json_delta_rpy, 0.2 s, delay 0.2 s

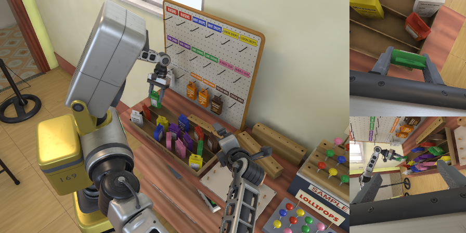R 405 -126 355, 23 85 -47, 26 -52 -81, 110. L 353 441 111, -35 -24 -91, -56 83 0, 55. Base. Camera 62 -569 1002, 26 66 -70, 92 -38 -1

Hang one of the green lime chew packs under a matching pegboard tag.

{"left": {"position": {"x": 11.2, "y": -9.1, "z": 21.8}, "rotation": {"roll": 0.4, "pitch": -0.3, "yaw": 18.6}, "grip": 0.46}}
